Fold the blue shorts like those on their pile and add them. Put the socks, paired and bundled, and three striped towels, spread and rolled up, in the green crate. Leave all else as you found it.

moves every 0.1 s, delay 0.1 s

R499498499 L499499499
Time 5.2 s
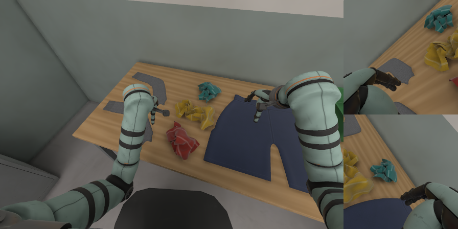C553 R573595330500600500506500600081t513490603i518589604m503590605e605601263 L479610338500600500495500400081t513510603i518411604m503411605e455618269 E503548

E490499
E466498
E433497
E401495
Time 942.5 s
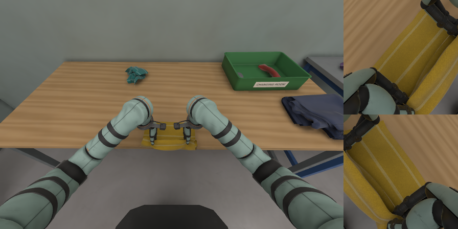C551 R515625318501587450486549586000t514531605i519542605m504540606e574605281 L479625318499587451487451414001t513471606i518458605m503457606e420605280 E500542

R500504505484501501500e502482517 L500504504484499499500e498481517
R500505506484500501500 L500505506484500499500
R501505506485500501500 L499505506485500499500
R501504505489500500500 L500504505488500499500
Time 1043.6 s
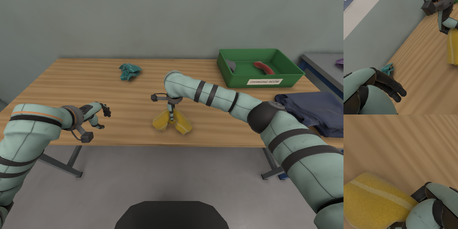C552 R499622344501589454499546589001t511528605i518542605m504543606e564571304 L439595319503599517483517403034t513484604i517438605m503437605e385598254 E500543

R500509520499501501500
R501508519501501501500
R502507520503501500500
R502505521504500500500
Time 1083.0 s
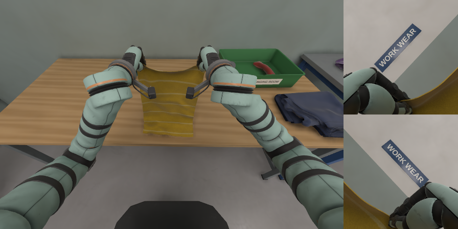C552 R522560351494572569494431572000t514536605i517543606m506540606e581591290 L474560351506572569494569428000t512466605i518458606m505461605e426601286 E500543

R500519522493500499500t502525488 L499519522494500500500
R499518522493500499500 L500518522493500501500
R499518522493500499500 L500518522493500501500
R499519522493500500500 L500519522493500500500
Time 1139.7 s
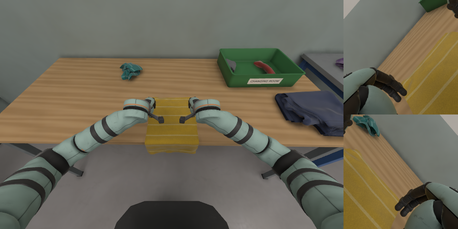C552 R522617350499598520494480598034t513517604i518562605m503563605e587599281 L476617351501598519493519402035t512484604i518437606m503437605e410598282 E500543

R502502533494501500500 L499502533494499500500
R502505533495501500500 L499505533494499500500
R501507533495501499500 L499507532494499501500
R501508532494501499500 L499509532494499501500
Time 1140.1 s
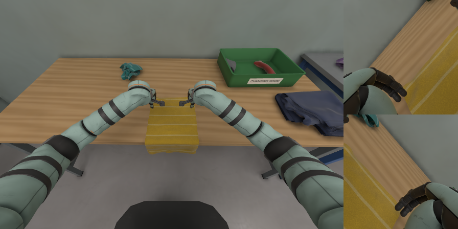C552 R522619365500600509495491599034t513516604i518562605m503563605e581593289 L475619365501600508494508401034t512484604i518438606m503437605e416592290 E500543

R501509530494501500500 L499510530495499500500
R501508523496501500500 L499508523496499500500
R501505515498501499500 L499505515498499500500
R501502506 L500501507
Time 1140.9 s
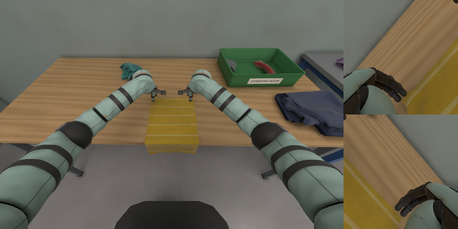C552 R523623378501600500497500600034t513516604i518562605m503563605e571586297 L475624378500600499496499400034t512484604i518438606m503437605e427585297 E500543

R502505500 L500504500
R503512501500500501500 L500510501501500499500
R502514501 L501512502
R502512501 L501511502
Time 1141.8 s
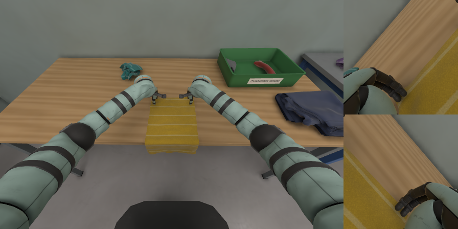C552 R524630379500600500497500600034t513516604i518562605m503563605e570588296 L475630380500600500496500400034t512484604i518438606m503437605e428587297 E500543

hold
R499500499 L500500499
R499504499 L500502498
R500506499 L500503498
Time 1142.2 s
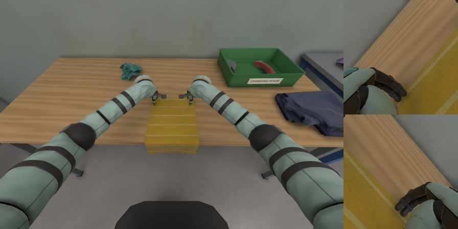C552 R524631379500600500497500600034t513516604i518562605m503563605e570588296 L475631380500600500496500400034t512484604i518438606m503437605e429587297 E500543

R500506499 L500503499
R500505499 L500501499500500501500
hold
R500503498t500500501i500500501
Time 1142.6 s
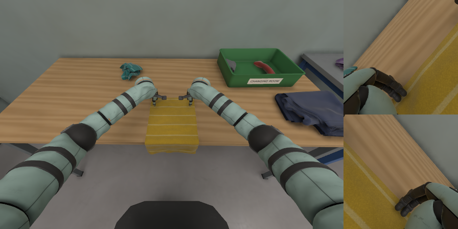C552 R524633380500600501497499600034t513516604i518562605m503563605e569588296 L475632380500600500496500400034t512484604i518438606m503437605e429587297 E500543

R500502499 L500500500
Rm500500501
Rt500499500 L500501499i500499500
R500502498t501499500i500501500
hold
R500502499
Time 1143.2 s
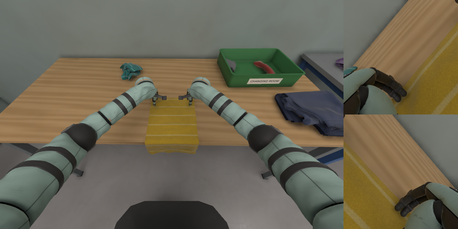C552 R524633380500600501497499600034t512517604i518562606m503563605e569588296 L475632380500600500496500400034t512484604i518438605m503437605e429587297 E500543

Li500499500
Lt501499500
Rt500505500i500494500m500495500 Lt501495500i500505500m500505500
hold
Ri500494500m500495500 Lm500505500
Rt500505500i500494500m500495500 Lt500496500i500506500m500505500
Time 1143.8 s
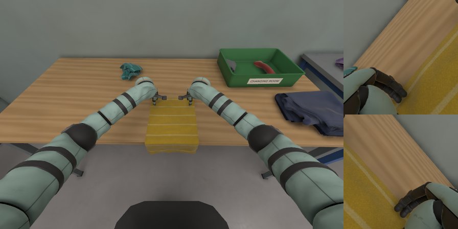C552 R523633380500600501497499600029t512518605i518559606m503560605e569588296 L475632380500600500496500400029t513482604i518440605m504440605e429587297 E500543

Rt500505500i500494500m500495500 Lt500496500m500505500
Ri500493500m500495500 Lt500496500i500506500m500505500
Rt500505500i500493500m500495500 L500500499t500495500i500506500m500505500
Rt500505500i500493500m500495500 Lt500495500i500506500m500505500
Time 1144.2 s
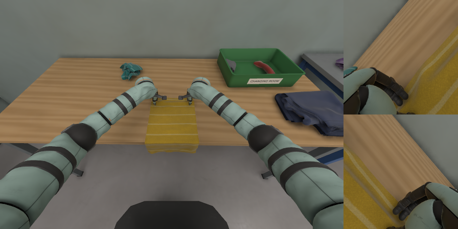C552 R523633380500600501497499600020t512522605i518554606m503554605e569588296 L475632380500600500496500400021t513479605i518445606m504446605e429587297 E500543

R501502499t500506500i500492499m500495500 L500501499t500495500i500507500m500505500
Rt500507500i500492499m500494500 Lt500495500i500507500m500505500
Rt500507500i500492499m500494500 Lt500495500i500507499m500505500
Rt500502499i500494499m500494499 Lt500494500i500508499m500505500
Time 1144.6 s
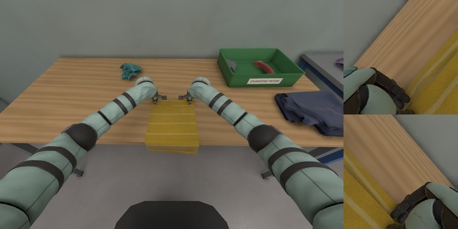C552 R523633380500600500497500600009t512526605i518546606m503549606e569588296 L476632380500600500496500400010t513474605i518451606m504452605e430587297 E500543

R501502499i500494498m500493499 Lt500494500i500507499m500505500
Rm500493499 Lt500493500i500506499m500506500
Rm500494500 Lt500497499i500506498m500507499
Rt500505499i499500500m500499499 L499501499t500493498i500502499m500503498
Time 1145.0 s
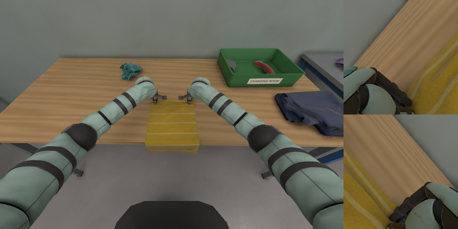C552 R523633380500600500497500600002t513527605i518540605m503542605e569588296 L476632380500600500496500400003t513472606i518458605m503455606e430587297 E500543

Rt501515496i499494498m501497498 Lt500484495i499507498m501506497
R501502499t502524491i498489495m501495496 Lt501474491i498511495m501508496
Rt502525490i498485493m501493496 Lt502469486i498515492m501511494
Rt502526489i497485492m501491495
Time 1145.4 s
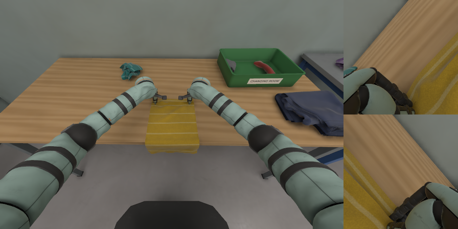C552 R523633380500600500497500600000t514528604i518540605m504541605e569588296 L476632380500600500496500400000t514471606i518461605m504457606e429587297 E500543

Lt502470486
Ri497485492m500492496
hold
hold
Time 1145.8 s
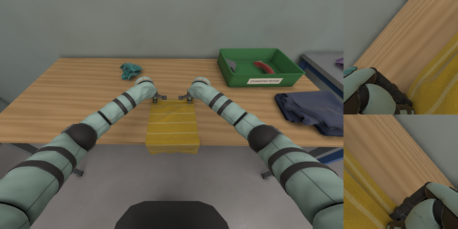C552 R523633380500600500497500600000t514529604i519540605m506540604e569588296 L475632380500600500496500400000t514470606i517461605m503458606e429587297 E500543

hold
L500502499
hold
L499501499
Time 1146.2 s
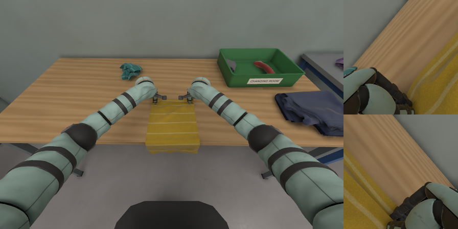C552 R524633380500600500497500600000t514529604i518540605m506540605e569588296 L476632380500600500496500400000t514470606i517460605m503458606e430587297 E500543

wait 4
L499502499
hold
hold
hold
R500496500501500500500 L499495500502500500500
R501489501503500500500 L499489502504500500500
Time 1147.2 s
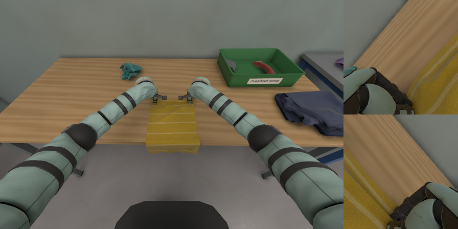C552 R523632380500600500497499600000t514529604i518540605m506540605e569588296 L475632380500600500496500400000t514470606i517460605m503458606e429587297 E500543

R501480503506500500500 L499480503506500499500
R500473503508500500500 L499474503508500499500t503475488
R500471503509500500500 L500472503509500500500
R501472504509500501500 L500472504509500500500
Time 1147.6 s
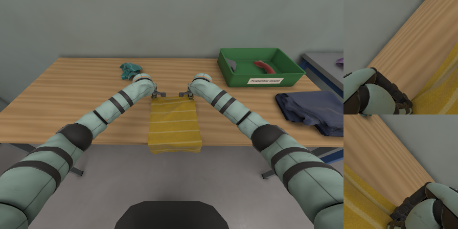C552 R524624381500600510497490599000t514529605i518540605m506540605e571587296 L475623382501599510496510401000t513466605i517461604m503461604e426587296 E500543

R501473505509499501500 L500473505509500499500
R500473506510499500500 L500474506510501499500m501507497
R500473506510500500500 L500473506510501500500
R500473506510500501500 L499473506509500500500
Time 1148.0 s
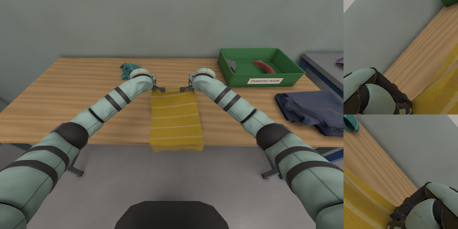C552 R524612385499597524496476597000t514529605i518540605m506540605e574586296 L475612385501597525495525403000t513466605i517461604m504461604e424585296 E500543

R500474507509499501500 L499473506509500499500m499507496
R500475507509499500500e503491504 L500475507509501500500e497491503
R500480505507500500500 L501480505508501500500e498492503
R500486503505500500500 L500485503505500500500
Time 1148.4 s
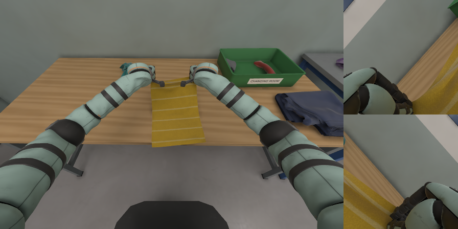C552 R524601389498593537495463593000t514529605i518540605m506540605e576583297 L475601389502593537495538407000t513467605i517462604m505461605e422583297 E500543

R500492501503500500500 L499492501503500500500
hold
hold
hold
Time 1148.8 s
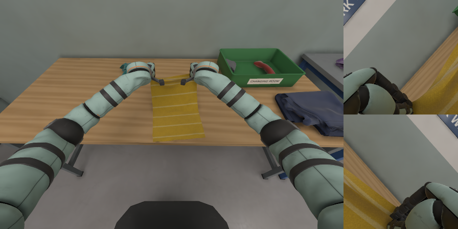C552 R524599390498592540496460591000t514529605i518540605m506540605e576582297 L475599390502591541495541409000t513467605i517462604m505461605e422582298 E500543

hold
hold
hold
R500498498
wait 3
R500499497 L500498497 B501500500
R500499495 L500498495 B503500500
R500499494 L500499494 B505500500
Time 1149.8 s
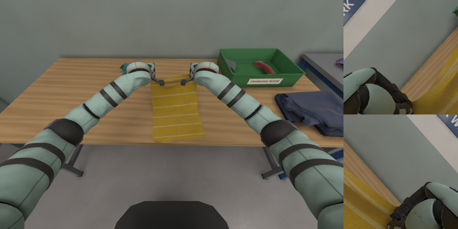C552 R524599389498592540496460591000t514529605i518540605m506540605e576583297 L475598389502591541495541409000t513467605i517462604m505461605e421582298 E500543

R500499493 L500499493 B507500500
R500499490 L500499491 B509500500
R500499488 L500499488 B511500500
R500498487 L500499486 B513500500
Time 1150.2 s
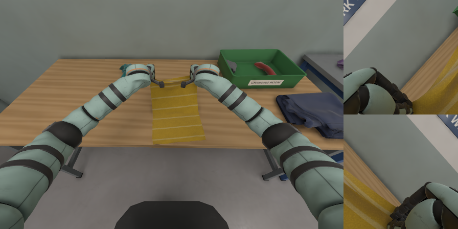C552 R524599386498592540496460591000t514529605i518540605m506540605e578584295 L475599386502591541495541409000t513467605i517462604m505461605e420584296 E500543

R500499486 L500498486 B514500500
R500499485 L500499485 B514500500
R500498484 L500499484 B515500500
R500498483 L500498484 B515500500
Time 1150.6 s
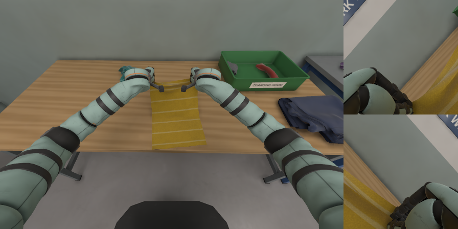C552 R524599380498592540496460591000t514529605i518540605m506540605e580587293 L475599381502591541495541409000t513467605i517462604m505461605e418587294 E500543

R500499484 L500498484 B515500500
R500499484 L500499484e495504496 B515500500
R500498485 L500499485e495503497 B515500500
R500498486e505502497 L500499486 B514500500
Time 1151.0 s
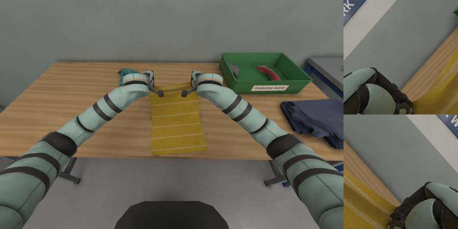C552 R524599373498591540496460591000t514529605i518540605m506540605e582591290 L475598373502591541495541409000t513467605i517462604m505461605e415589291 E500543

R500498487 L500499487 B513500500
R500499488 L500498488 B511500500
R500499489 L500498490 B509500500
R500498491 L499498491 B507500500
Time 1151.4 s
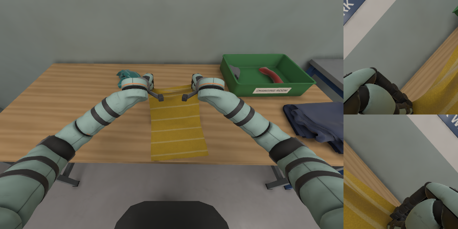C552 R524599368498592540496460591000t514529605i518540605m506540605e584592288 L475598368502591541495541409000t513467605i517462604m505461605e414591289 E500543

R500498494 L499498493 B505500500
R500498496 L500498496 B503500500
hold
hold
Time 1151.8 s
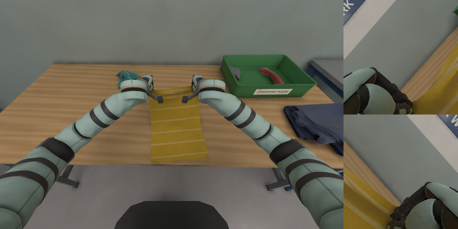C552 R524599366498592540496460591000t514529605i518540605m506540605e584593287 L475598366502591541495541409000t513467605i517462604m505461605e413592288 E500543

R500499499 L500499499
R500503503498500500500 L500504503498500500500
R500509508496500500500 L500509508495500500500
R500515512493500500500 L500515512493500500500
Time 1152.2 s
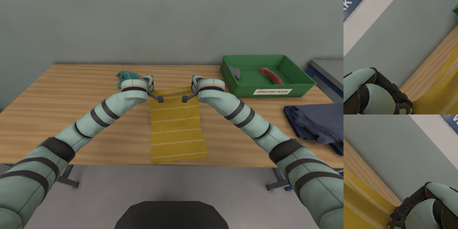C552 R524600367498592538496462592000t514529605i518540605m506540605e584593288 L475600368502592539495539408000t513467605i517462604m505461605e414592289 E500543

R500519515492500499500 L500520514492500501500
R499520515491500499500 L500521515491500501500
R499520514491500500500 L500520515491500500500
R500520514492500500500 L500521514491500500500
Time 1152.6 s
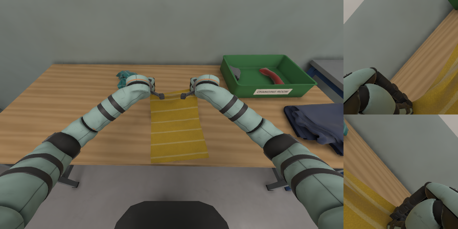C552 R524610374499597526495474597000t514529605i518540605m506540605e580591291 L475610374501597526495526404000t513467605i517461604m505461605e417590291 E500543

R499521514492500500500 L500522513491500501500
R499522514491500500500 L499522513491499501500
R499523513491501500500 L499522513491499500500
R500523513492501499500 L499523513492499500500
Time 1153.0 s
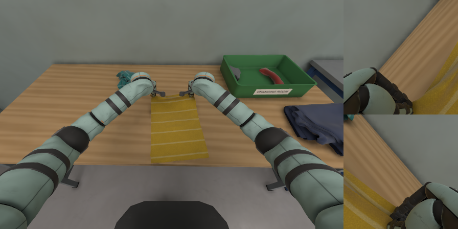C552 R523621380499599512496488599000t514529605i518540605m506540605e574589294 L475620380500599512495512401000t513466605i517461604m505461605e424588295 E500543

R500521512492501499500 L499522511492499500500
R500516508494501500500 L500516508494500500500
R500511504497500500500 L501510504497500500500
R500504500499500500500 L500504501
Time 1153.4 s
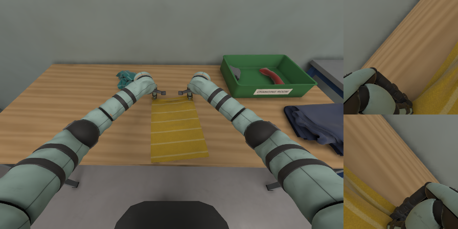C552 R523630384500600501497499600000t514529605i518540605m506540605e566585297 L475630384500600501496501400000t513466605i517461604m505461605e432585298 E500543

R500500498 L500500499500500500500
R500498498500500500500
hold
hold
